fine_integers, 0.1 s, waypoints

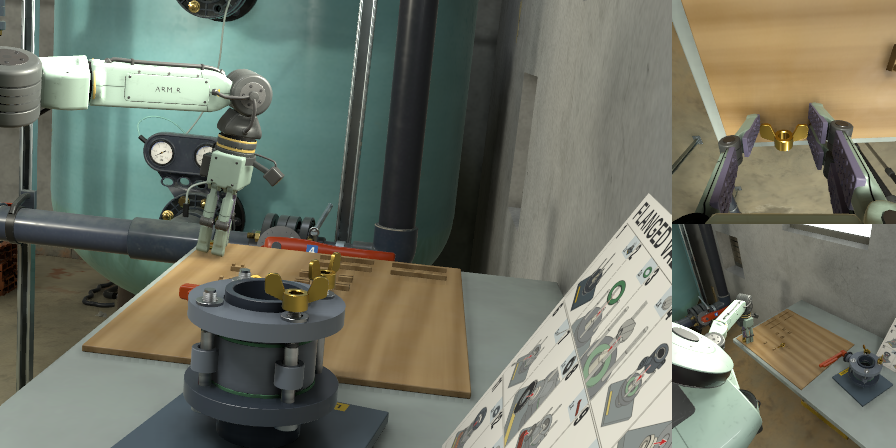R 603 530 31, -13 0 -99, -6 -100 0, 52. Base. Camera 921 -909 376, -9 98 -20, 99 10 8
60294,53009,3130,-31325,1001,2124,5173,0,0,0

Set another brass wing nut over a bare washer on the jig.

60419,52487,4219,-31301,998,2249,4214,18,16,1
